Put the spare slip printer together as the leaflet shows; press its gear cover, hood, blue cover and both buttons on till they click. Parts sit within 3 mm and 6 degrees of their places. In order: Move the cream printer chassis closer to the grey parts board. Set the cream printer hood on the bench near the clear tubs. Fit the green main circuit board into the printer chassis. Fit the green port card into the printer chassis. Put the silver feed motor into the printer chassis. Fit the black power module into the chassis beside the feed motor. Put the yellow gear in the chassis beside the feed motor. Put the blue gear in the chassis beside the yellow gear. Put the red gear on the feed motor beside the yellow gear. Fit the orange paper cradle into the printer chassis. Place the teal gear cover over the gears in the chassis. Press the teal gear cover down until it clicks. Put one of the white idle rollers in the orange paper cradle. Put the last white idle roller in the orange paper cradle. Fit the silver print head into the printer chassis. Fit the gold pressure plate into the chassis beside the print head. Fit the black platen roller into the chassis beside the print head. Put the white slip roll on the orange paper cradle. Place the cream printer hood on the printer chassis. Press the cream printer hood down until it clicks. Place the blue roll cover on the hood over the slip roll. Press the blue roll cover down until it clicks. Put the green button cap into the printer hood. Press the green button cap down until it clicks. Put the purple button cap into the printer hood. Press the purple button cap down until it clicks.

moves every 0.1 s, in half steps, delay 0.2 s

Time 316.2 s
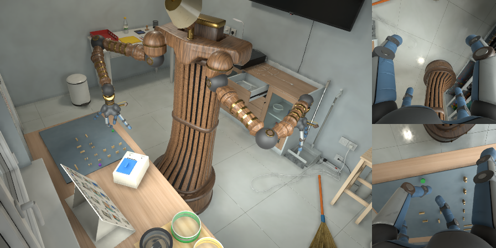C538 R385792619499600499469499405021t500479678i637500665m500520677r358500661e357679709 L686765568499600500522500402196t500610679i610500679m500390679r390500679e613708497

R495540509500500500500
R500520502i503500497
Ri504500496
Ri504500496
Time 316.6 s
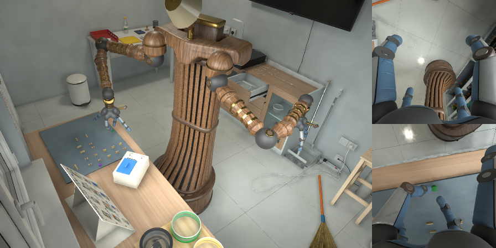C538 R382805626499600500468499405027t500477679i643500660m500523679r354500657e361687716 L686765568500600500522500402196t500610679i610500679m500390679r390500679e612708497

Ri503500497
R500502500i503500497
R498514500
R498526500i503500497
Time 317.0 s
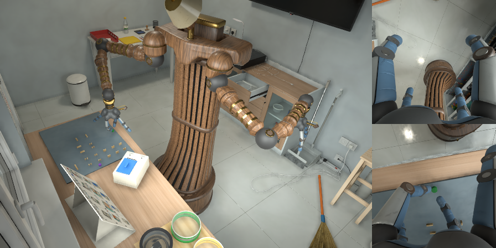C538 R382805626499600500468499405027t500476679i642500661m500523679r354500657e361687716 L686765568500600500522500402196t500610679i610500679m500390679r390500679e612709497

R500526500i503500497e496516489
R502520502i506500495
R500510502502500500500i507500494
Ri508500493
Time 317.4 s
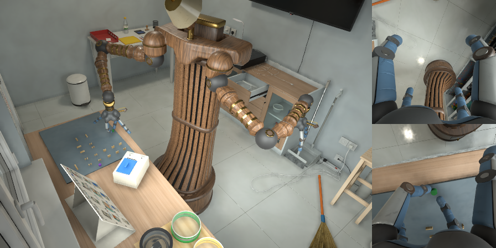C538 R382810626499600500468499405027t500476679i639500664m500523679r354500657e360690714 L686765568500600500522500402196t500610679i610500679m500390679r390500679e612709497

Rt500505500i503500497m500495500
hold
Rt500505500m500495500
Rt500505500m500494500
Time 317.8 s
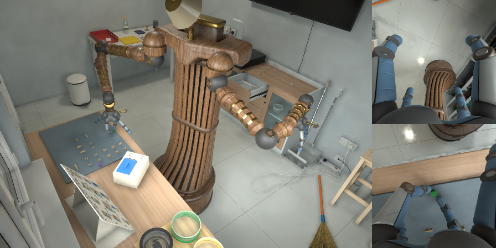C538 R382811626499600501468500405025t500477679i646500658m500523679r354500657e359690713 L686765568500600500522500402196t500610679i610500679m500390679r390500679e613709497

Rt500505500m500494500
Rt500505500m500494500
R501504506t500501499i498500501m500497498r502500502
Rt500501498i497500503r504500503
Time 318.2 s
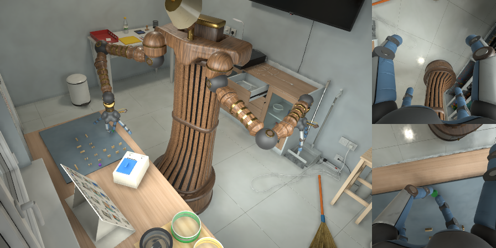C538 R382811625498600500468500405015t500484680i646500658m500518680r354500657e359690713 L686765568500600500522500402196t500610679i610500679m500390679r390500679e613709497

Ri496500504r505500504
Ri496500503r504500503
R499500504i499500501r502500502
R499494504i499500500
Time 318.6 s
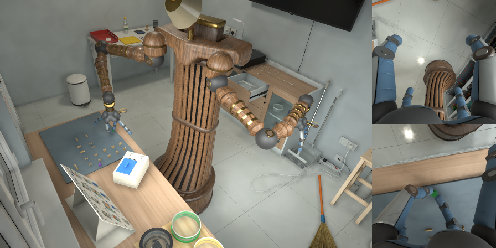C538 R382811626498600500468500405015t500483679i644500660m500518679r358500660e360690714 L686765568500600500522500402196t500610679i610500679m500390679r390500679e613709497

R499488504i499500501r501500501
R500480502
R502480502
R502482502
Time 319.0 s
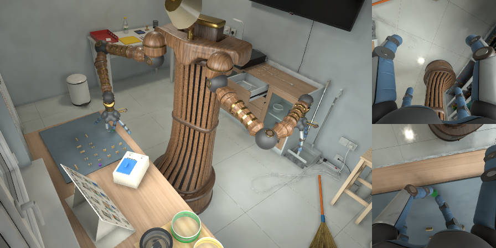C538 R382810626498600501468500405015t500483679i641500662m500518679r360500662e360689714 L686765568500600500522500402196t500610679i610500679m500390679r390500679e613709497

R500488502
hold
hold
hold
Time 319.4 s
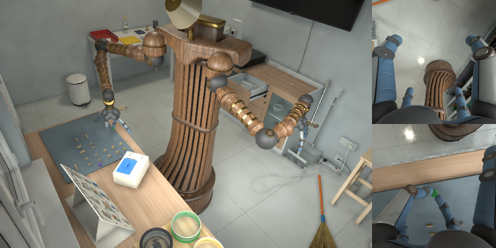C538 R382806626498600501468500405015t500483679i640500663m500518679r360500662e360687714 L686765568500600500522500402196t500610679i610500679m500390679r390500679e613709497

hold
hold
R500500500
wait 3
R502490502
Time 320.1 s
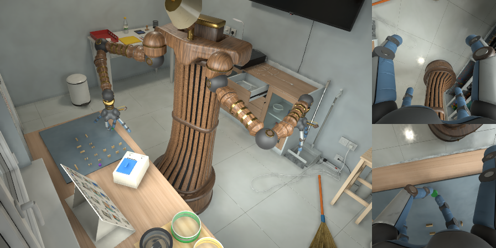C538 R382806626499600501468500405015t500483679i640500663m500518679r360500662e360687714 L686765568500600500522500402196t500610679i610500679m500390679r390500679e613709497

R502478500
R507464495
R512456488
R522450473
